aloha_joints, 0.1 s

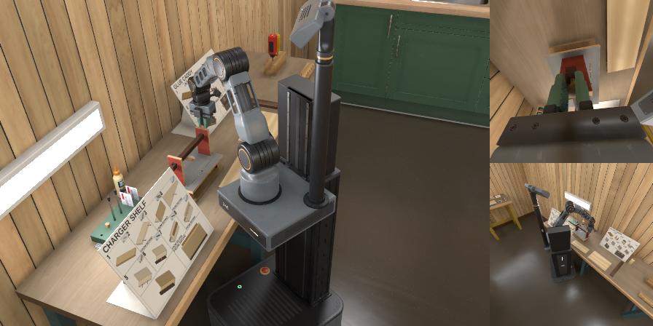R joints 96 24 107 -1 49 -123, 14 -432 216, -1 1 -100, -47 88 1, 14. Torso joints 561. Base. Camera 844 1057 1305, -45 -65 -61, -80 59 -5
[1.671, 0.412, 1.876, -0.017, 0.861, -2.153, 0.15, 0.561, 0.000, 0.000, 0.000]

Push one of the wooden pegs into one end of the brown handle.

[1.668, 0.436, 1.887, -0.021, 0.826, -2.147, 0.00, 0.561, 0.000, 0.000, 0.000]
